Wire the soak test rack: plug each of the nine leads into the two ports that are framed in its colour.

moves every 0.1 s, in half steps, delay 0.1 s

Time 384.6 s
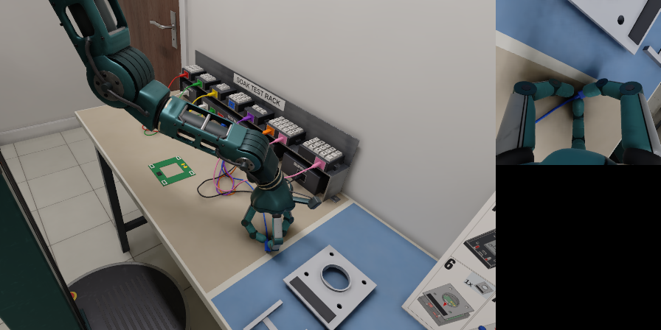C536 R525635361505594465420483442017t500483637i514508636m486508637e448551382

R497500500494520500500
R497500500494518500500
R499500499496516499500
R499500499496512499500
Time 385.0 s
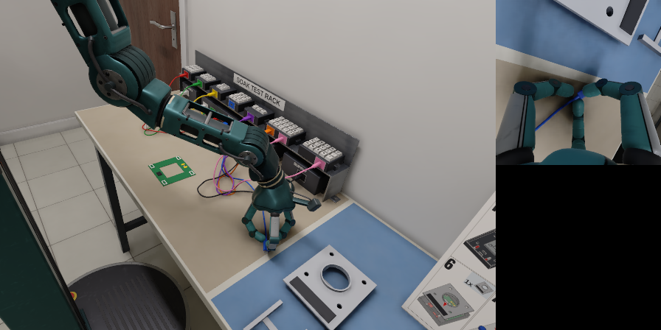C536 R524635361500592462413481454017t500483637i514508636m485508636e449551383

R499500499497510500500
hold
hold
Rm501500500
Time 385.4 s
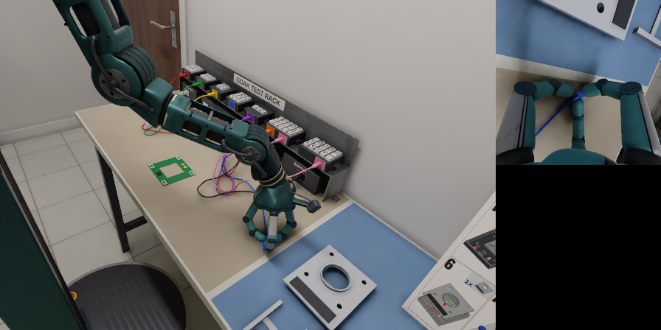C536 R524635360497592460410481461017t500483637i514508636m485509636e450551383

Ri501500500
Rt500503500i498499500m503499500
R499502501497502500500t500505500i496498500m504497500
R499504501494504500500t500505500m501500500
